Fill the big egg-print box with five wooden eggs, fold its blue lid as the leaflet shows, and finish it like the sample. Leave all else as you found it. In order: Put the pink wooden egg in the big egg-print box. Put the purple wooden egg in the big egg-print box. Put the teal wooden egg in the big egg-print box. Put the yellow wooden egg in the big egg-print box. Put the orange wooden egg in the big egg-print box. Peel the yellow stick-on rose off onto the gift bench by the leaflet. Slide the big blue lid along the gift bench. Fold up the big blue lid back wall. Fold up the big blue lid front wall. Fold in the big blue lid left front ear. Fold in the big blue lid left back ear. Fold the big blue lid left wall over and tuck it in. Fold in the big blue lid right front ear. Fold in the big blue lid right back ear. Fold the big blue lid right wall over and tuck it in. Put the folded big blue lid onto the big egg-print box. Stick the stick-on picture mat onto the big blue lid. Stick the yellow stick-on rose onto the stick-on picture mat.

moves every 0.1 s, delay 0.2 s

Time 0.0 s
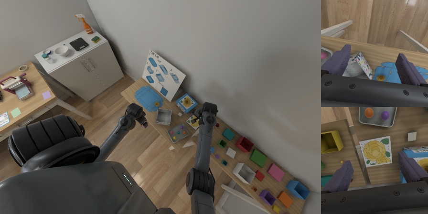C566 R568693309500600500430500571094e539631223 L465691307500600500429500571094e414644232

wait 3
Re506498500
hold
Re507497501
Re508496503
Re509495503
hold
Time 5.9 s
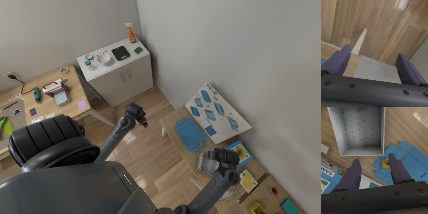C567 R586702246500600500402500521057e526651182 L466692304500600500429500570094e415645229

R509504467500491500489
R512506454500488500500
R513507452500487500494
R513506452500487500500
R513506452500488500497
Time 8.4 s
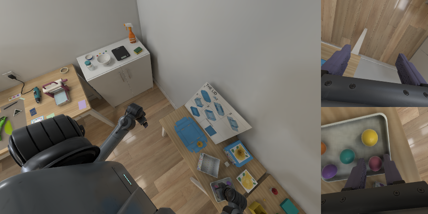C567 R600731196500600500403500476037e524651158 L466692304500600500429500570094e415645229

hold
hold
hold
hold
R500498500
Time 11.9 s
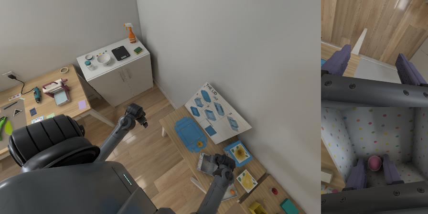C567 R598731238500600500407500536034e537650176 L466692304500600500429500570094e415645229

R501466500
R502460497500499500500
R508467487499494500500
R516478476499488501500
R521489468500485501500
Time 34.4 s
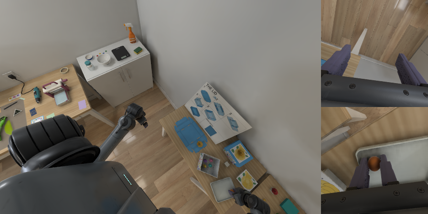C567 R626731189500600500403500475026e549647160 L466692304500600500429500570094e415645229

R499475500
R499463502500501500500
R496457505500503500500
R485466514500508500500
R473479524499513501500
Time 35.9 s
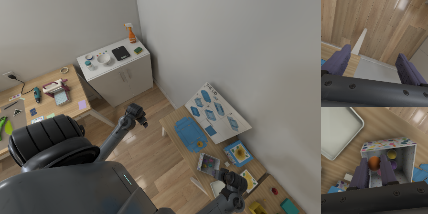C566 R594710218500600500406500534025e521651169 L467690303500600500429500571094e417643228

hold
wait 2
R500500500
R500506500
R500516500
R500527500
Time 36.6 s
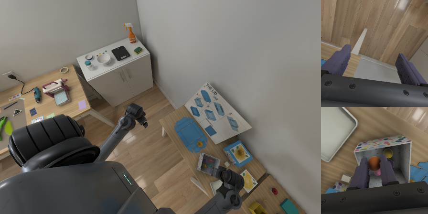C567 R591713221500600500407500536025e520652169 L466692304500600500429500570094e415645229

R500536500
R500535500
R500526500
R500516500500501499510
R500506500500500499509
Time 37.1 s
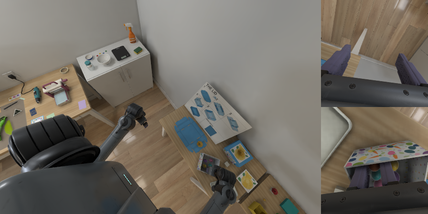C567 R591728221500600500407500536025e526652164 L466692304500600500429500570094e415645229

R501501499500500500500
hold
hold
hold
R500493501
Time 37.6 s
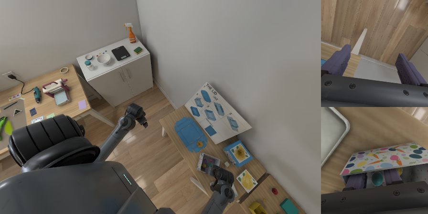C567 R591731221500600500407500536034e528651163 L466692304500600500429500570094e415645229

R500482501
R500470500
R499460499
R499459500
R500466500
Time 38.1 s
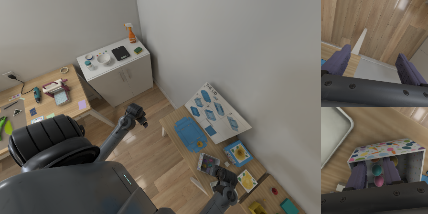C567 R591718221500600500407500536034e522652166 L466692304500600500429500570094e415645229

R501477500
hold
hold
hold
R500500500
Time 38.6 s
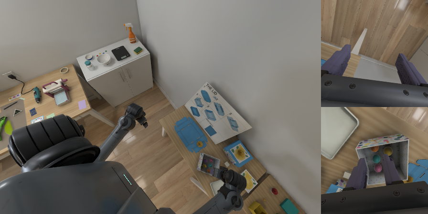C567 R591708221500600500407500536034e518652171 L466692304500600500429500570094e415645229

R498500507501502499509
R496500521503505498500
R494500534505509497515
R492500544506512496500
R491500549507513496521
R492501551507513496500
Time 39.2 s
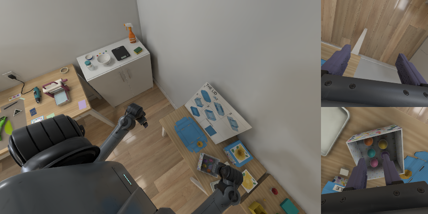C567 R589708229503600504410501543034e520652170 L466692304500600500429500570094e415645229

R492500551507514495504
R491500550507514495500
R491508545505512498500
R493520539502510501500
R495527527498507503500
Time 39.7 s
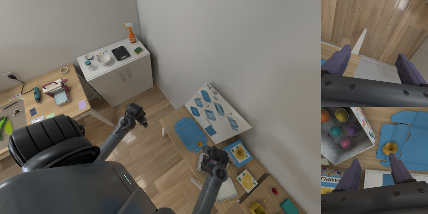C567 R584709259515598514426502567059e534651173 L466692304500600500429500570094e415645229

R497528511496503505500
R499521502496501505500
R499509499498500503500
R500501500
hold
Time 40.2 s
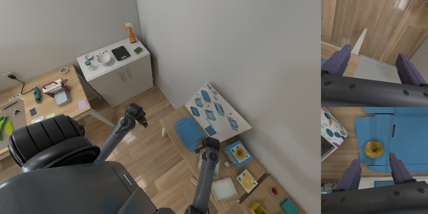C566 R584720267510599508433500574059e539648183 L467691303500600500429500571094e417643228

hold
R500507500500500500496
R500514499500500500494
R500517499
R500518500
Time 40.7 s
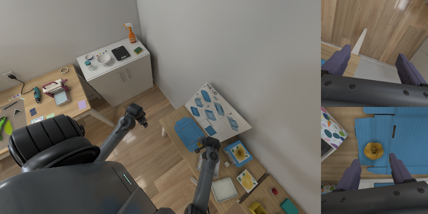C567 R582724268509599508432500573059e538649185 L466692304500600500429500570094e415645229

R500517500
R500515500
R500509500
hold
hold
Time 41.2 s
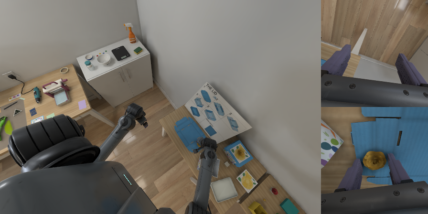C567 R582732268509599508432500573053e539649187 L466692304500600500429500570094e415645229

R500500499500500500496
hold
R500500500
hold
R500500500500500500497
hold
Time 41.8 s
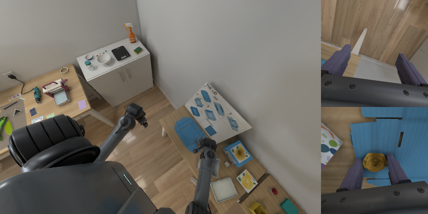C567 R582733268509599508432500573049e539649187 L466692304500600500429500570094e415645229

hold
hold
R500500500500500500496
hold
hold
hold
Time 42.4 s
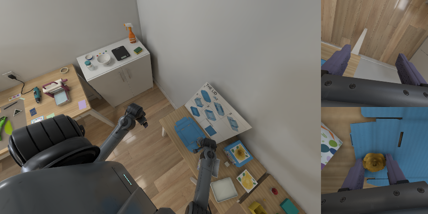C567 R582733268509599508432500573044e539649187 L466692304500600500429500570094e415645229

R500500500500500500493
hold
hold
hold
hold
hold
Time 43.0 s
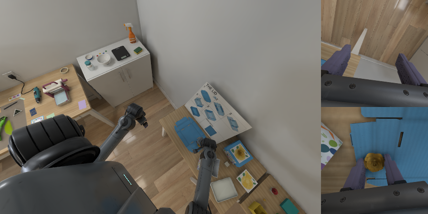C567 R582733268509599508432500573039e539649187 L466692304500600500429500570094e415645229

hold
hold
hold
R500500500500500500503
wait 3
R500500500500500500503
hold
R500500500500500500497
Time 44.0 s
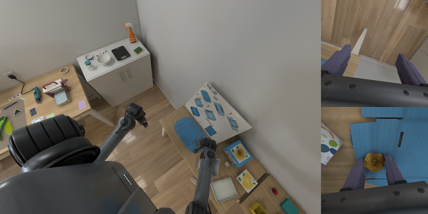C567 R582733268509599508432500573040e539649187 L466692304500600500429500570094e415645229

hold
R500500500500500500508
hold
R501498500500500500490
R504488499
R509480497
R508486498
hold
R500500501500500500503
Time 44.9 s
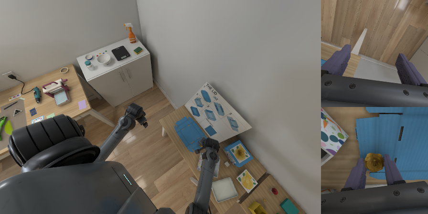C567 R585727267509599508432500573036e539649185 L466692304500600500429500570094e415645229

hold
hold
R514499496
R534497492
R547498489
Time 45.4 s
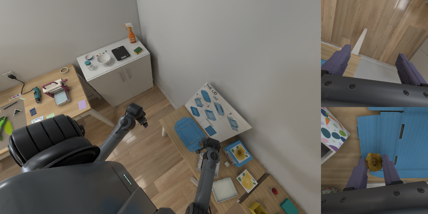C567 R585727267509599508432500573039e539649186 L466692304500600500429500570094e415645229

R549502488
R534512491
R516521496500500500515
R503519499
hold
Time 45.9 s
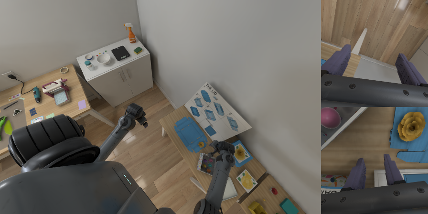C567 R607730262509599508432500573039e549645190 L466692304500600500429500570094e415645229

hold
hold
R500500500
hold
R500494500
R500487500
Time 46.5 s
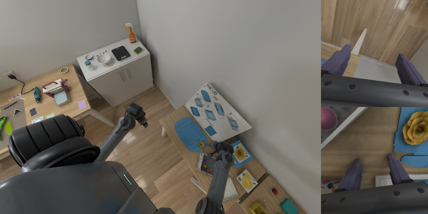C567 R607733262509599508432500573054e551644191 L466692304500600500429500570094e415645229

R496479501
R491473504
R488476506
R488483506
R492490504
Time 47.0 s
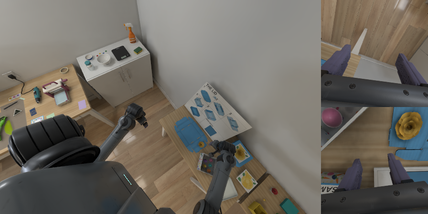C567 R604723263509599509432500573054e546647188 L466692304500600500429500570094e415645229

hold
hold
R492504501
R483507503
R473511505
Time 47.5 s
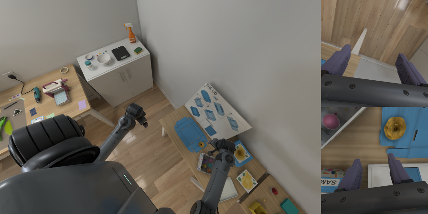C567 R601720264509599508432500573054e545647188 L466692304500600500429500570094e415645229

R469513506
R471517505
R478519504
R488519502
R496516500
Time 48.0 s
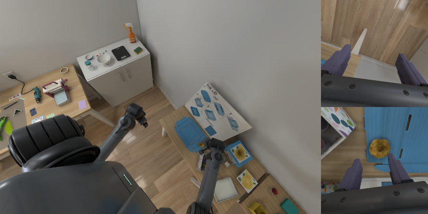C567 R588726267509599508432500573054e540649186 L466692304500600500429500570094e415645229

R500509500
hold
hold
R501500500500500500495
hold
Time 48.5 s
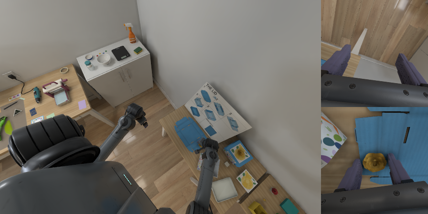C567 R585733267509599508432500573054e540648187 L466692304500600500429500570094e415645229

hold
hold
R500500500500500500497
hold
hold
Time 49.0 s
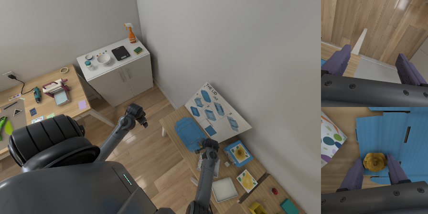C567 R585733267509599508432500573046e540648187 L466692304500600500429500570094e415645229

hold
R500500500500500500496
hold
hold
hold
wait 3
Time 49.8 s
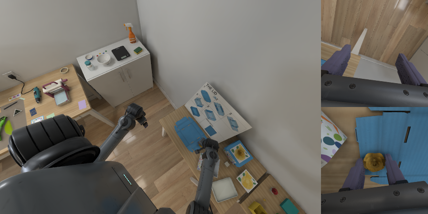C567 R585733267509599508432500573042e540648187 L466692304500600500429500570094e415645229

hold
R502491500
R505484499
R505489498
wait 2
R500500500
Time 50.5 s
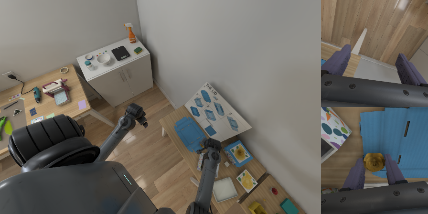C567 R587728267509599508432500573042e540649186 L466692304500600500429500570094e415645229

R503499499
R513498497
R523496495
R530497493
R532500492
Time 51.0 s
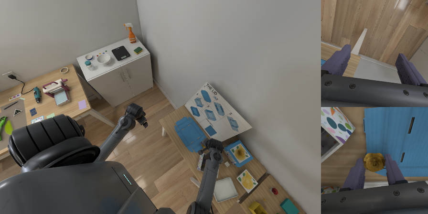C566 R592727264509599508432500574042e542647185 L467690303500600500429500571094e417643228

R531504492
R528507493
R517513496
R505516498500500500512
R499510500
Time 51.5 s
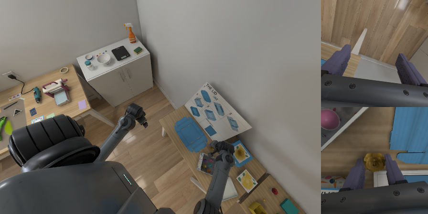C567 R607730262509599508432500573042e549645190 L466692304500600500429500570094e415645229

hold
hold
R500500500
hold
R500499500
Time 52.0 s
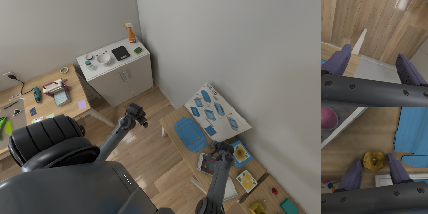C567 R607733262509599508432500573054e551644191 L466692304500600500429500570094e415645229

R500492500
R499484501
R495477501
R491473503
R489477504
R491485503
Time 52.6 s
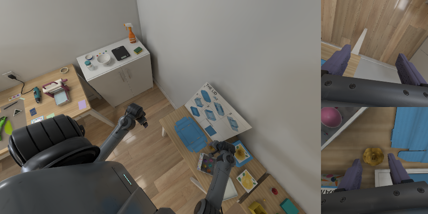C567 R606727262509599508432500573054e548646189 L466692304500600500429500570094e415645229

R495493501
hold
hold
hold
B501504498
B502514492
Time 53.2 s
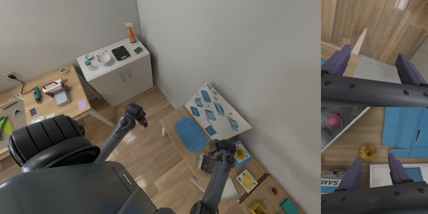C567 R602720263509599508432500573054e545647188 L466692304500600500429500570094e415645229

B504527485
B506540478
B509550472
B510556468
B510559467
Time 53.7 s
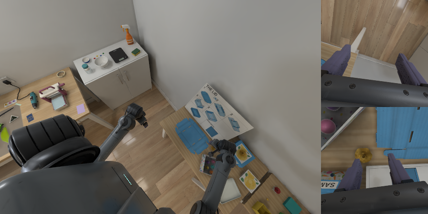C566 R597721264509599508435500576054e534649193 L462693311500600500432500573094e407646241

B510559467
B510555469
B509548473
B506538479
R501500499 B504526486
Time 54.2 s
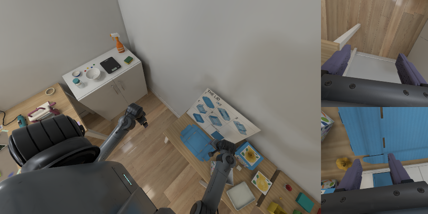C566 R603718265509599508433500574054e545646190 L467690309500600500430500571094e416643234

B502512493
hold
hold
hold
hold
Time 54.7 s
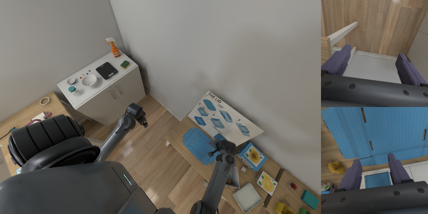C567 R601722260509599508432500573054e544649184 L464694300500600500429500570094e414647225

hold
hold
hold
L504502499500502499500
L513505498501505497500
L525509496502508495500e501501503
